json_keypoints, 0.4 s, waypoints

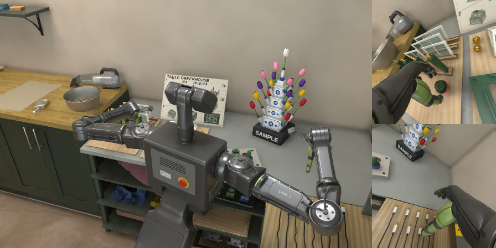R 331 -418 255, 0 0 -100, 100 0 0, 96, tips 15 -12 123, 21 106 124, 4 106 125, -13 107 122, -28 104 102. L 327 555 85, 0 0 -100, -63 -78 0, 57, tips 14 -11 124, 24 -82 125, 6 -83 126, -10 -40 66, -22 -39 60. Base. Camera -782 -531 1065, 71 47 -53, 54 -84 -1
{"right": {"points": [331.3, -417.8, 375.1, 273.3, -417.9, 255.1, 389.3, -417.9, 255.1], "thumb": [15.0, -12.0, 123.1], "index": [21.1, 105.6, 124.2], "middle": [4.0, 106.3, 125.3], "ring": [-12.5, 106.7, 121.6], "little": [-28.1, 104.4, 102.2]}, "left": {"points": [326.2, 555.0, 205.4, 302.6, 525.1, 85.3, 350.8, 584.8, 85.5], "thumb": [14.5, -10.9, 124.4], "index": [23.9, -82.1, 125.4], "middle": [6.3, -83.0, 125.6], "ring": [-9.6, -40.2, 66.2], "little": [-21.6, -38.6, 59.6]}, "base": [0.0, 0.0, 0.000]}

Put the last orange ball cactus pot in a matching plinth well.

{"right": {"points": [331.6, -417.7, 375.1, 273.4, -417.7, 255.2, 389.4, -417.7, 255.0]}, "left": {"points": [327.4, 555.7, 170.3, 304.1, 526.1, 50.1, 352.4, 585.7, 50.6], "thumb": [14.6, -10.5, 124.5], "index": [23.9, -82.8, 125.3], "middle": [6.5, -82.8, 125.6], "ring": [-9.6, -40.8, 66.1], "little": [-21.3, -38.8, 58.9]}, "base": [-0.1, 0.1, 0.000]}
